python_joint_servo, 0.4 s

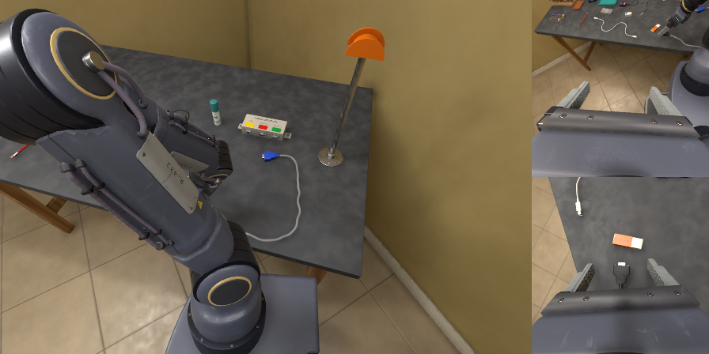R joints -24 23 -111 145 89 43 47, 203 -437 42, 45 -20 -87, -42 -91 0, 97. L joints -35 -6 -9 116 21 49 101, 346 23 299, 23 -70 -68, -97 -7 -25, 110. Torso joints 466. Camera -24 -72 649, 4 -57 -82, -100 -7 0
right.servo_j([-0.420, 0.405, -1.946, 2.527, 1.550, 0.754, 0.814])
right.gripper.move(0.097)
left.servo_j([-0.612, -0.108, -0.162, 2.018, 0.358, 0.851, 1.758])
left.gripper.move(0.110)
torso.move(0.466)

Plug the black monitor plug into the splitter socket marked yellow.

right.servo_j([-0.294, 0.388, -1.731, 2.550, 1.725, 0.620, 0.802])
right.gripper.move(0.033)
